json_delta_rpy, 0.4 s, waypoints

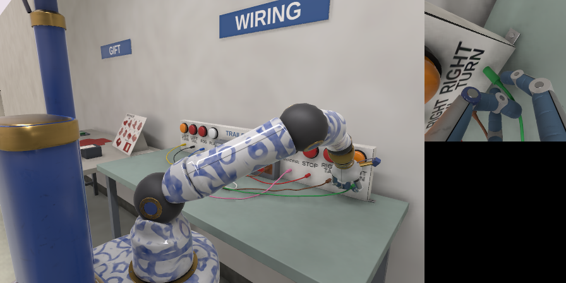R 711 -269 60, 67 -7 -74, -73 8 -67, 24, tips 0 26 111, 15 9 147, -15 8 146. Base. Camera -282 -423 426, 76 61 -22, 62 -78 -1

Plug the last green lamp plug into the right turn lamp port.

{"arm": {"position": {"x": -132.7, "y": 15.6, "z": 86.3}, "index": {"index_x": 0.4, "index_y": 0.2, "index_z": -0.3}, "middle": {"middle_x": -0.2, "middle_y": 0.5, "middle_z": 0.6}}, "base": {"forward": 0.1, "left": -0.1, "turn_left": 0.0}}
